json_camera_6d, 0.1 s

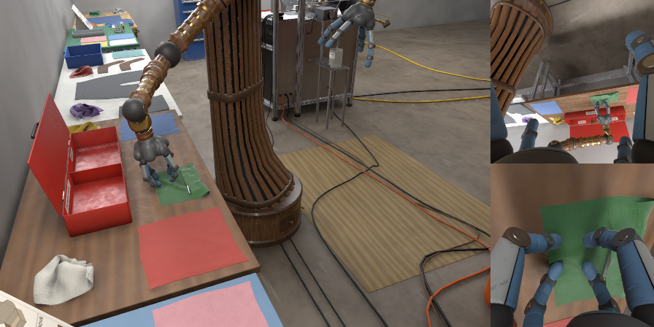R -307 50 1365, 21 80 56, 89 8 -45, 52, tips 0 -35 178, 36 0 178, 0 37 178, -36 0 178. L 385 -436 1420, -31 82 47, 70 54 -47, 195, tips 0 110 179, 146 0 157, 0 -110 179, -146 0 157. Base. Camera 1599, -3 -86 -51
{"right": {"position": [-0.307, 0.050, 1.365], "rotation": [0.406, -0.590, 0.698, 0.889, 0.077, -0.451], "gripper": 0.052, "thumb": [0.000, -0.035, 0.178], "index": [0.036, 0.000, 0.178], "middle": [0.000, 0.037, 0.178], "ring": [-0.036, 0.000, 0.178]}, "left": {"position": [0.385, -0.436, 1.420], "rotation": [0.639, -0.187, 0.746, 0.703, 0.536, -0.468], "gripper": 0.195, "thumb": [0.000, 0.110, 0.179], "index": [0.146, 0.000, 0.157], "middle": [0.000, -0.110, 0.179], "ring": [-0.146, 0.000, 0.157]}, "base": [0.000, 0.000, 0.000]}

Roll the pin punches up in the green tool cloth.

{"right": {"position": [-0.307, 0.052, 1.365], "rotation": [0.405, -0.589, 0.700, 0.889, 0.075, -0.451], "gripper": 0.058, "thumb": [0.000, -0.040, 0.180], "index": [0.037, 0.000, 0.178], "middle": [0.000, 0.037, 0.178], "ring": [-0.038, 0.000, 0.179]}, "left": {"position": [0.385, -0.436, 1.419], "rotation": [0.639, -0.187, 0.746, 0.703, 0.536, -0.468], "gripper": 0.195, "thumb": [0.000, 0.110, 0.179], "index": [0.146, 0.000, 0.158], "middle": [0.000, -0.110, 0.179], "ring": [-0.146, 0.000, 0.157]}, "base": [0.000, 0.000, 0.000]}
